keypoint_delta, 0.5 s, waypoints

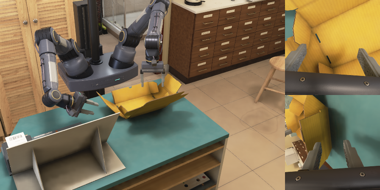R -224 922 1300, 74 53 41, -47 85 -26, 40. L 67 878 1463, 3 99 -17, -100 4 2, 94. Base. Camera 1884, 1 54 84, 100 -2 0

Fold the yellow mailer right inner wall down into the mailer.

R503535502502492500505494502 L532494490497500590474507463 B500500500
